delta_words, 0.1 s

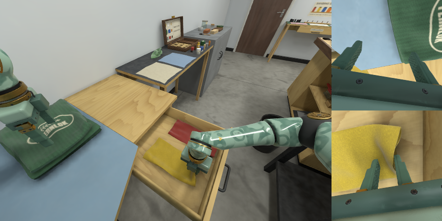R 122 563 221, 3 100 -1, 85 -3 -53, 28. L -359 300 232, 1 100 0, -51 0 86, 90. Base. Head -3 43. Camera 1299, 0 68 73, 100 0 0

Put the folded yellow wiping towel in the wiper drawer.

R right 10 up 12 near 7 tipleft 1 L right 0 B500500500 E499500
